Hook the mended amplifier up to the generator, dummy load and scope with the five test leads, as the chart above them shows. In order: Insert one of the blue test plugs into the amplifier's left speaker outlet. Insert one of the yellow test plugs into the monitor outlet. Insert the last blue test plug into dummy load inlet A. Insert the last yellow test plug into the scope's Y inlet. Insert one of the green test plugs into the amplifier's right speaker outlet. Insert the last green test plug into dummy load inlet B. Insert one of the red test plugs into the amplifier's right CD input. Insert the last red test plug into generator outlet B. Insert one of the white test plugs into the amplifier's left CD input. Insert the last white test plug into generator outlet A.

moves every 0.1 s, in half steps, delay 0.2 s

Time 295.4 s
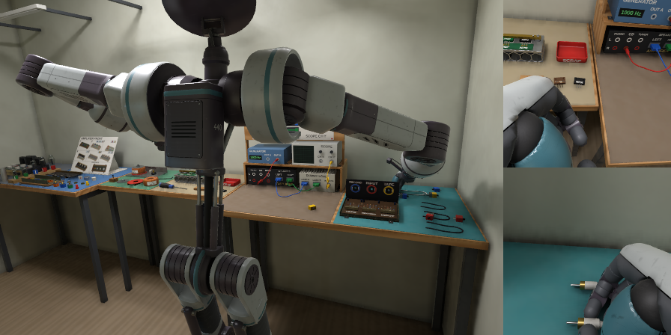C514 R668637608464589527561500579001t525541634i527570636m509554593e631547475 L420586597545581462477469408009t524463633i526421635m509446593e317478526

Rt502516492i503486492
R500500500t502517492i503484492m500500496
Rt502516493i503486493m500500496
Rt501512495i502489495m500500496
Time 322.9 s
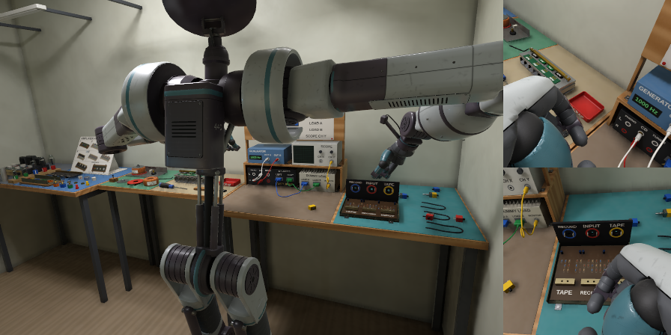C514 R609586513442581508553531579009t524538633i526580635m509555593e624499379 L476571616557578526555486418009t524463633i526421635m509446593e348543570

hold
hold
hold
hold
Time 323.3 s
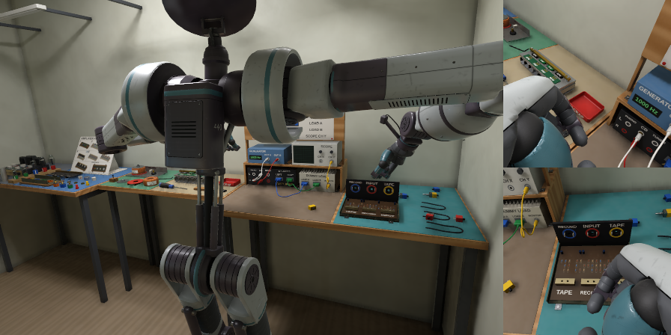C514 R609586513442581508553531579009t524538633i526580635m509555593e624499379 L476571616557578526555486418009t524463633i526421635m509446593e348543570

hold
hold
hold
hold
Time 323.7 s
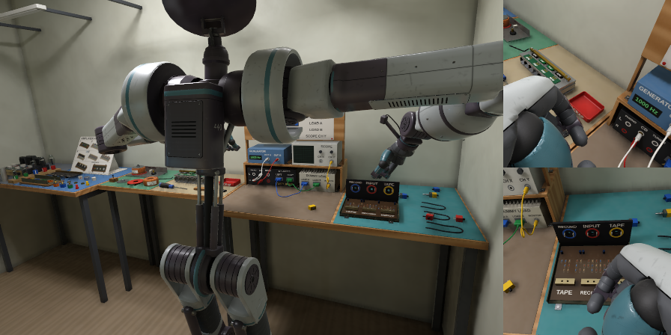C514 R609586513442581508553531579009t524538633i526580635m509555593e624499379 L476571616557578526555486418009t524463633i526421635m509446593e348543570

done
